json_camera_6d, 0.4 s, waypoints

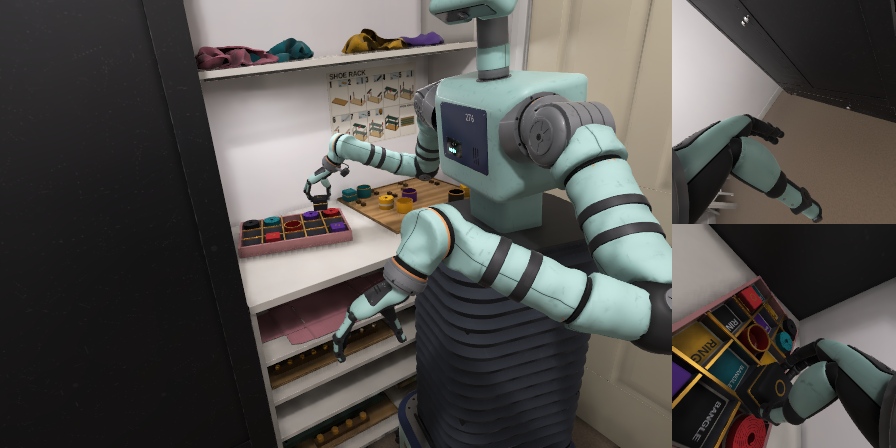R -57 -90 1395, 9 80 59, -100 8 4, 41, tips 13 11 104, 18 64 105, 3 64 105. L 55 186 635, 9 91 40, 97 -18 18, 81, tips 13 10 103, 18 -89 104, 3 -90 105. Base. Camera 590, -9 -91 -40
{"right": {"position": [-0.057, -0.090, 1.395], "rotation": [0.013, 0.591, -0.807, -0.996, 0.082, 0.044], "gripper": 0.041, "thumb": [0.013, 0.011, 0.104], "index": [0.018, 0.064, 0.105], "middle": [0.003, 0.064, 0.105]}, "left": {"position": [0.055, 0.186, 0.635], "rotation": [-0.238, -0.368, 0.899, 0.967, -0.177, 0.183], "gripper": 0.081, "thumb": [0.013, 0.010, 0.103], "index": [0.018, -0.089, 0.104], "middle": [0.003, -0.090, 0.105]}, "base": [0.000, 0.000, 0.000]}

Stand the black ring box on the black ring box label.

{"right": {"position": [-0.135, -0.026, 1.314], "rotation": [0.180, 0.566, -0.804, -0.982, 0.147, -0.117], "gripper": 0.026, "thumb": [0.014, 0.031, 0.101], "index": [0.018, 0.051, 0.103], "middle": [0.003, 0.056, 0.103]}, "left": {"position": [0.055, 0.187, 0.635], "rotation": [-0.237, -0.369, 0.898, 0.967, -0.176, 0.183], "gripper": 0.081, "thumb": [0.013, 0.010, 0.103], "index": [0.018, -0.089, 0.104], "middle": [0.003, -0.090, 0.105]}, "base": [0.000, 0.000, 0.000]}
